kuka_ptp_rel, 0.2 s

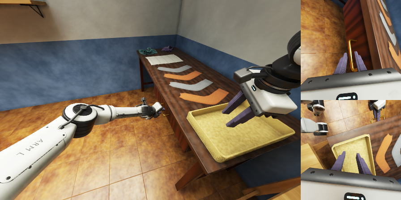R joints 140 66 -125 126 104 -85 -26, 385 -293 988, 17 -3 -98, 97 -17 17, 44. L joints 73 -1 -120 47 47 -11 -57, 673 -88 706, 60 -48 -64, 20 -68 70, 30. Torso joints 310. Base. Head 0 42. Camera 154 0 1286, 74 0 -67, 0 -100 0

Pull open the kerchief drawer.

L: PTP_REL {A1 0.06, A2 5.57, A3 5.86, A4 9.28, A5 -8.28, A6 -5.20, A7 2.79}
L: GRIP(32.7)
